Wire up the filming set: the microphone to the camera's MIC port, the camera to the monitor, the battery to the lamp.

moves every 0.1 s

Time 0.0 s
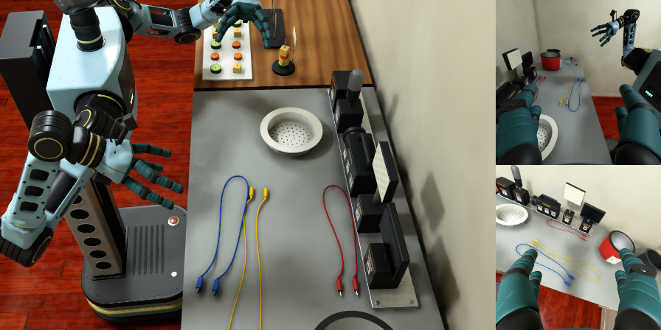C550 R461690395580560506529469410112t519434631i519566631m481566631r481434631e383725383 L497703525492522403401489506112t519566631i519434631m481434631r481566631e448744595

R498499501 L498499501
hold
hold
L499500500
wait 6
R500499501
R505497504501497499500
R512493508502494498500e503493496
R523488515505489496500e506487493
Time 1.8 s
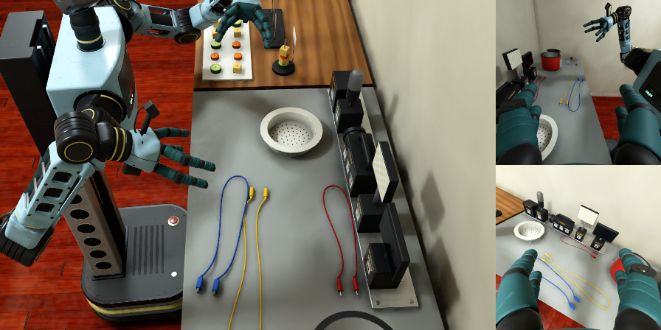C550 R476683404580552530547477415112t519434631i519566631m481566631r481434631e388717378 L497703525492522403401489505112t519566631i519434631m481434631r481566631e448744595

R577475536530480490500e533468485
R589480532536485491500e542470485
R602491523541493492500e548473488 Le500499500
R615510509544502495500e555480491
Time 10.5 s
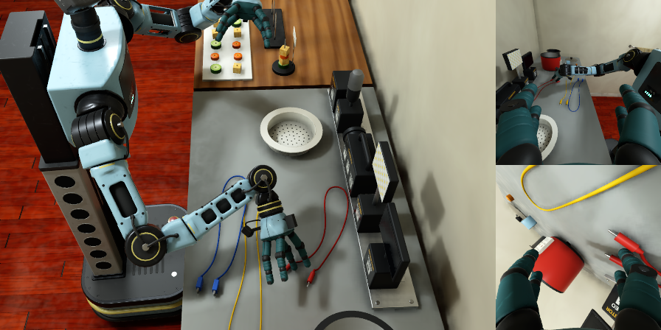C550 R524766386528553420550563560109t519438631i519563631m481563631r481437631e442749393 L497702525492522403401489505112t519566631i519434631m481434631r481566631e448743595

R505488501504512492500t500511500m500489500r500511500 L499470500
R507488501505516490500t500511500i500489500m500489500r500511500 L499462501
R509489502506519489500t500511500i500489500m500489500r500511500 L498463501
R510490502506520488500t500511495i500489497m500489497r500511497 L498470501
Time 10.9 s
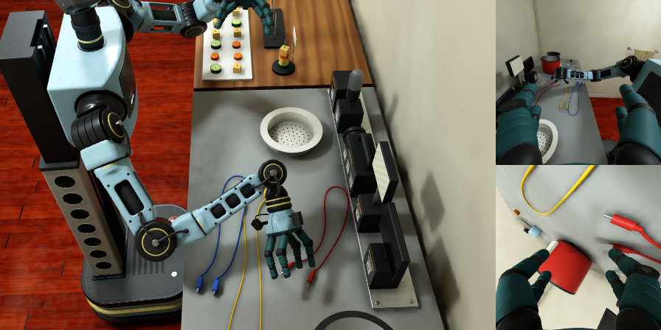C550 R526763386520556419566554553079t519453631i519549631m481548631r481452631e447750398 L497692525492522403401489506112t519566631i519434631m481434631r481566631e453737595

R511492503506521488500t500511489i500490493m500489492r500511492 L498481500
R511493503506521487500t500516482i500486485m500486485r500514485e525506532
R511495504506521487500t500514485i500485483m500485483r500515483e524508537
R511496505507520487500t500510489i500487486m500488486r500512486e523507538
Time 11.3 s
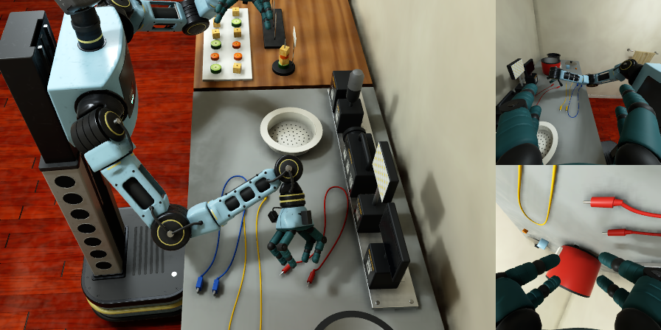C550 R530761387509559420583540539044t519472613i519531617m481531616r481469616e455752407 L497688525492522403401489506112t519566631i519434631m481434631r481566631e455734594

R511498505506520488500t500509494i500491490m500491490r500509490e523502535
R511499505506520488500t500508498i500492495m500492495r500508495e523497531
R511500505506520488500t500503499i500493497m500493497r500507497e522493528
R511501506506520488500t500502500i500497499m500497499r500503499
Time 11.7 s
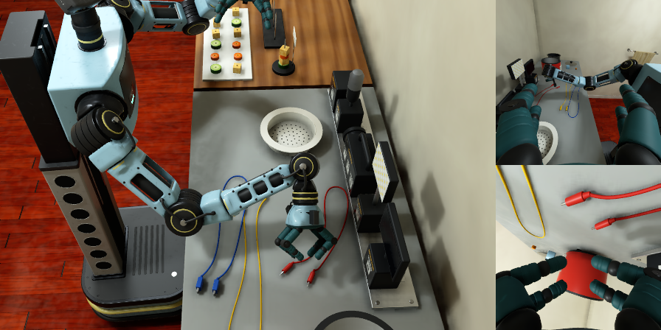C550 R533761388499564423594527521027t519479609i519522610m481522609r481478609e462751417 L497688525492522403401489505112t519566631i519434631m481434631r481566631e455735594

R510502506506520487500t500501499i500499499
R510503506506520487500t500504498i500496497m500496498r500504498
R510504506507520487500t500501500i500499500m500499500r500501500
R510505506507520488500t500502499i500495498m500496498r500504498
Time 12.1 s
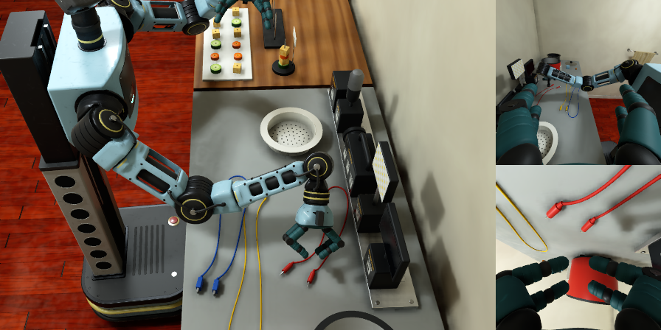C550 R537763390491570429599512500023t519481608i519520608m481520608r481480608e468748423 L497688525492522403401489505112t519566631i519434631m481434631r481566631e455735594

R509506505507519488500t500499501i500500501m500500501r500500501
R507507505506518489500
R505508504504514491500
R503508503503510494500
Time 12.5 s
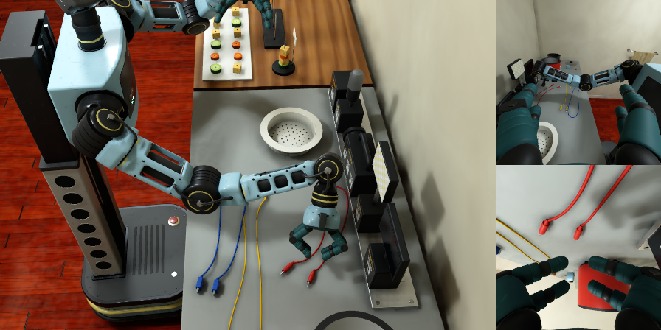C550 R539766392487575436598502482023t519481609i519519609m481520609r481480609e472743428 L497688525492522403401489505112t519566631i519434631m481434631r481566631e455735594

hold
R500503501
hold
R499500500500500499500
hold
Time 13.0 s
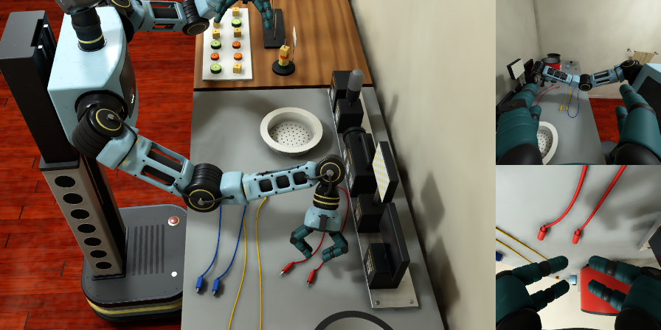C550 R540767392486576437598500479023t519481609i519520609m481520609r481480609e473742428 L497688525492522403401489505112t519566631i519434631m481434631r481566631e455735594

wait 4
L498499501
hold
hold
R498504498498500500500
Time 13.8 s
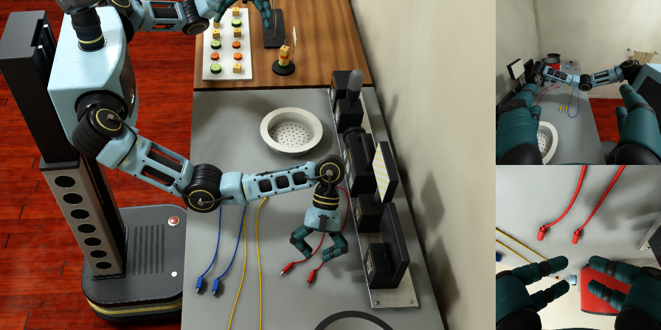C550 R540767392486576437598500479023t519481609i519520609m481520609r481480609e473742428 L497688525492522403401489506112t519566631i519434631m481434631r481566631e455735594

R497510494496499501500
R496519491493499502500
R495526489490499502500
R495529491489499502500
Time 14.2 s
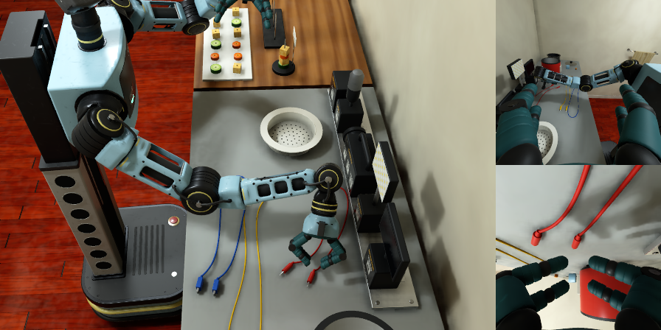C550 R539773389485571431598500480023t519481609i519520609m481520609r481480609e471744428 L497688525492522403401489505112t519566631i519434631m481434631r481566631e455735594

R497528493489498502500
R498522496
R498516498
R498509499
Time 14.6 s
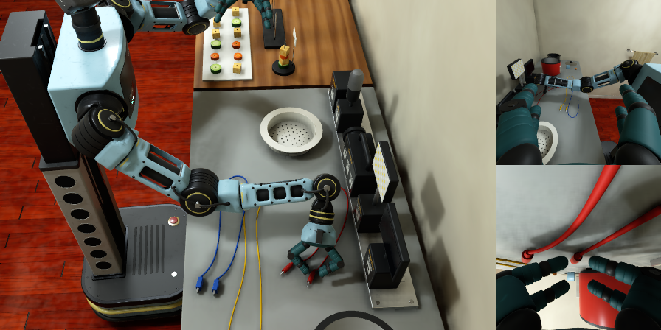C550 R538780388485565425598500481023t519481609i519520609m481520609r481480609e470747428 L497688525492522403401489505112t519566631i519434631m481434631r481566631e455735594

R498505500499500500500
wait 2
R499500500
hold
Rt500499500
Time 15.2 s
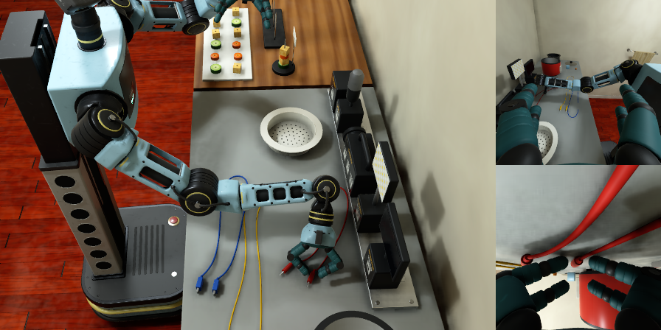C550 R538781388485564425598500481023t519480609i519520609m481520609r481480609e470747429 L497688525492522403401489506112t519566631i519434631m481434631r481566631e455735594

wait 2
Rt500504500i500495500m500495500r500505500
hold
Rt500505500i500495500m500495500r500505500
Rt500505500i500495500m500495500r500505500
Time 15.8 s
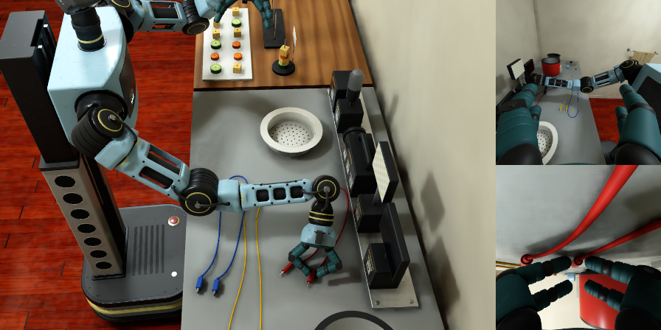C550 R538781388485564425598500481014t519485609i519515609m481515609r481485609e470747429 L497688525492522403401489506112t519566631i519434631m481434631r481566631e455735594

Rt500504501i500495501m500495500r500505500
Rt500504501i500495501m500495500r500505500
Rt500505500i500495500m500495500r500505500
R499500499t500505500i500495500m500495500r500505500
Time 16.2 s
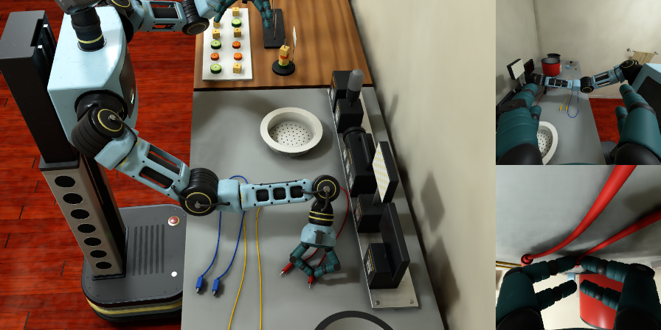C550 R538781388485564425598500481003t519490609i519510609m481509609r481491609e470747429 L497688525492522403401489506112t519566631i519434631m481434631r481566631e455735594

Rt500499500i500495500m500495500r500505500
Rt500499500i500500499m500495500r500505500
Rt500499499m500495500r500505500
Rm500494499r500506499
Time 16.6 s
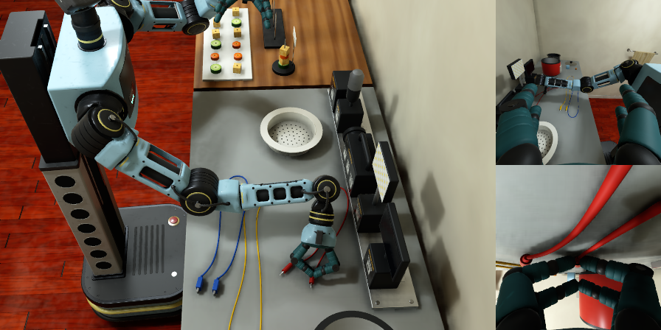C550 R539781388485564425598500481004t519489609i519509609m481506611r481494611e470747429 L497688525492522403401489506112t519566631i519434631m481434631r481566631e455735594

Rt500503498i500495497m500495495r500505495
Rt500509494i500487490m500487487r500513487
Rt500513489i500481482m500480478r500520478
Rt500511491i500483485m500483483r500517483
Rt500509493i500486489m500487488r500513488
Rt500507495i500489492m500489491r500511491
hold
